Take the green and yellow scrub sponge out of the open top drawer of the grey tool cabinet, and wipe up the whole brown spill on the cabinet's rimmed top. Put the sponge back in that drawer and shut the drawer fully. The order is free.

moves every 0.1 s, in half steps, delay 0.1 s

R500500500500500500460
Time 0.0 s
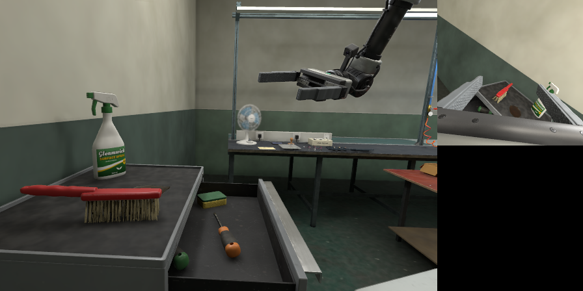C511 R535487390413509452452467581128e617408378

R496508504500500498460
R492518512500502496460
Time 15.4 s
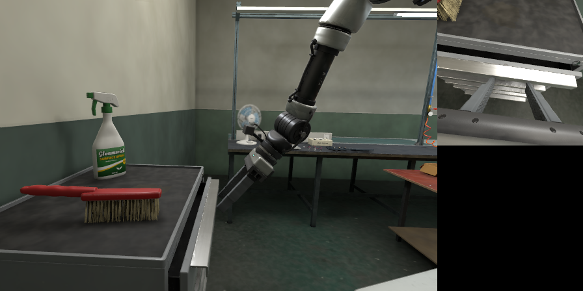C511 R503567406436577502503500600073e577434375

R456498503
R466498503
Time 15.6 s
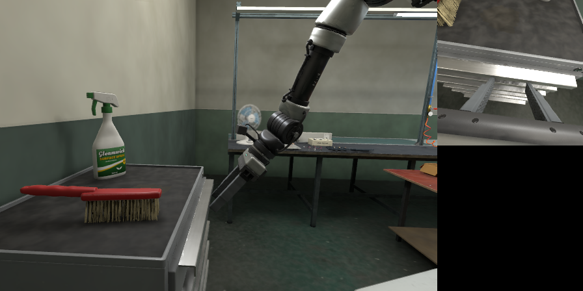C511 R499567406436577502503500600073e576436374

hold
hold
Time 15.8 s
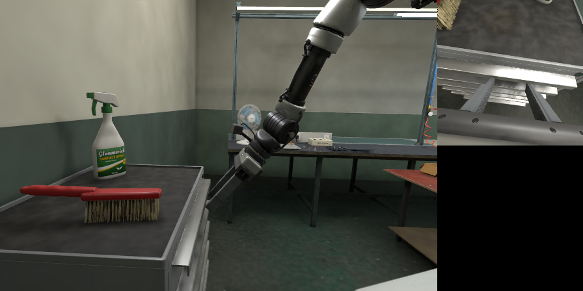C511 R497567406436577502503500600073e575437374

hold
hold
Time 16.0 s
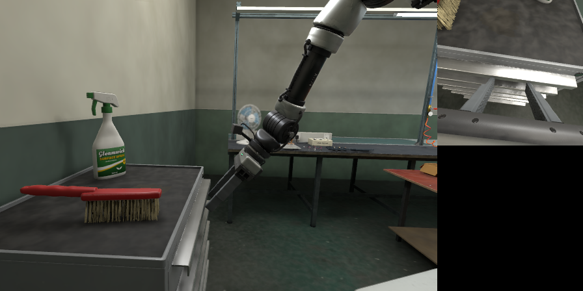C511 R497567406436577502503500600073e575437374

R500498502
R518494502
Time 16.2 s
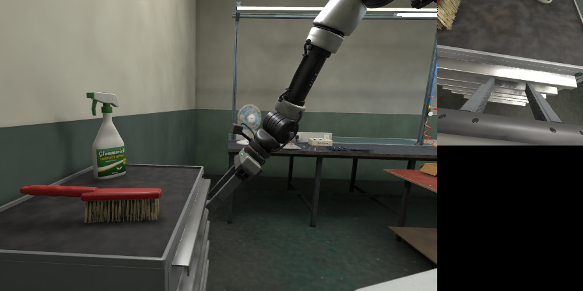C511 R497567406436577502503500600073e575437374

R546484501
R576472498
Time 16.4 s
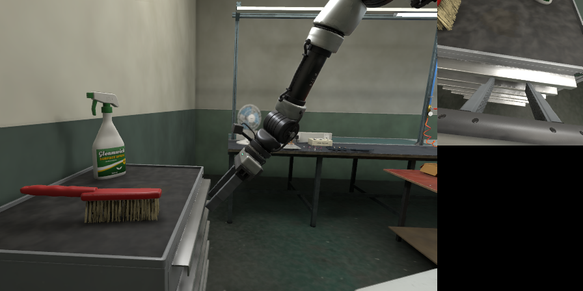C511 R498566406436577502503500600073e576436374

R586456498
R580444496
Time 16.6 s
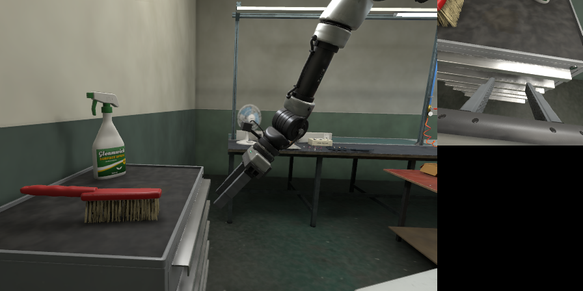C511 R504564406436576502503500600073e578433374

R564444497
R544456495
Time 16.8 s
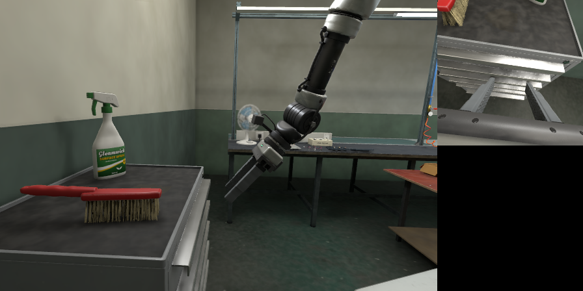C511 R511559406435576502503500600073e582428374

R526474497
hold
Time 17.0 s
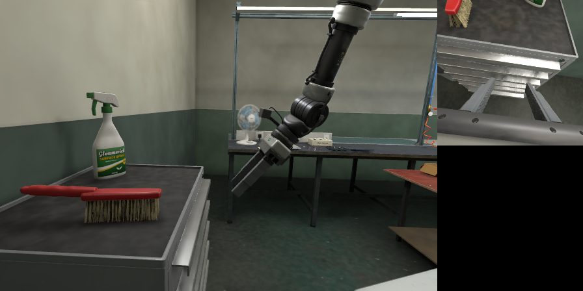C511 R515555405435576502503500600073e585423373

hold
hold
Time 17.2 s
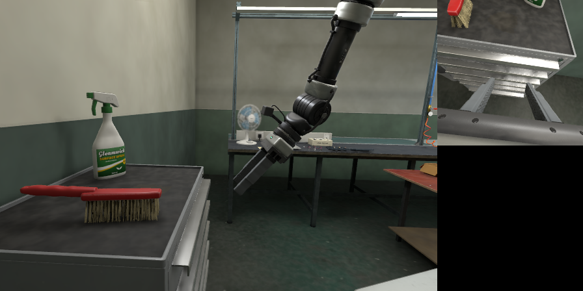C511 R516555405436576502503500600073e586422373

hold
hold
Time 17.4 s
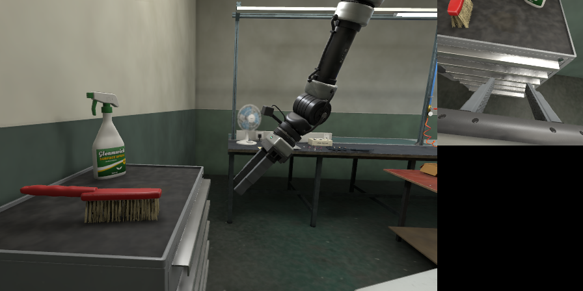C511 R516555405436576502503500600073e586422373

hold
hold
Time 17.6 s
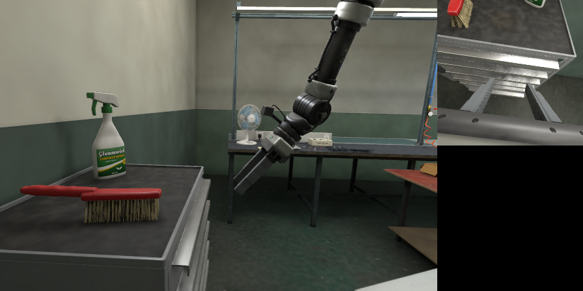C511 R516555405436576502503500600073e586422373

hold
hold
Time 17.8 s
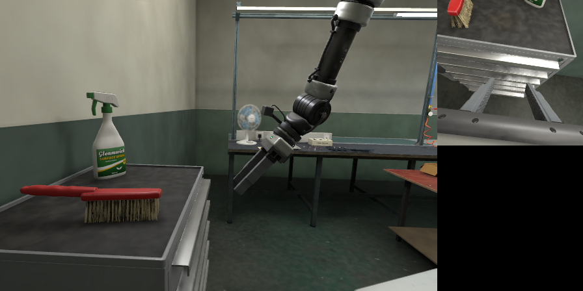C511 R516555405436576502503500600073e586422373

hold
hold
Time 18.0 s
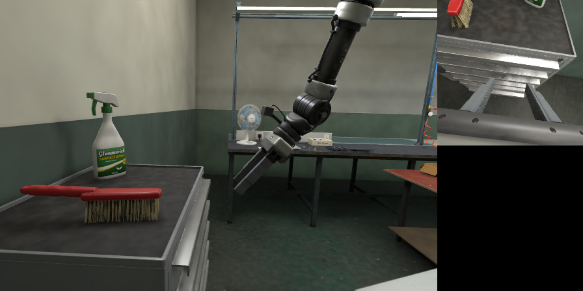C511 R515555405436576502503500600073e586422373

hold
hold
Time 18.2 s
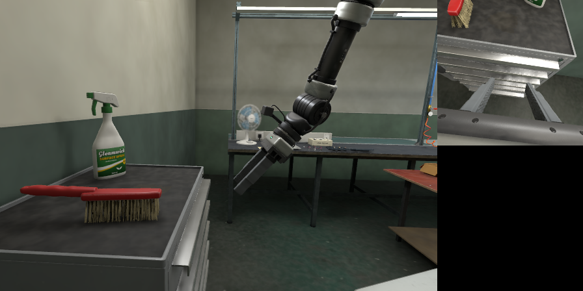C511 R515555405436576502503500600073e586422373

hold
hold
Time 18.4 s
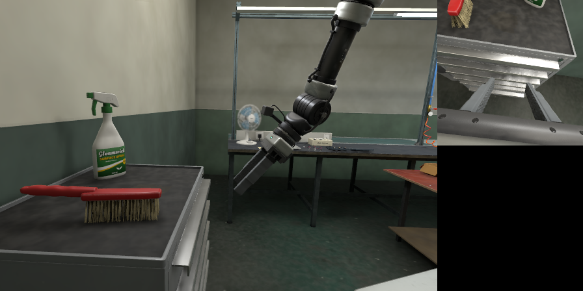C511 R515555405436576502503500600073e586422373

hold
hold
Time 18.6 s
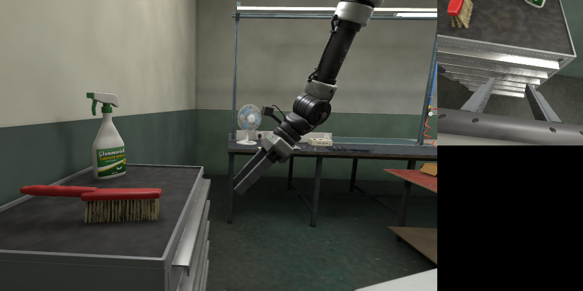C511 R515555405436576502503500600073e586422373

done
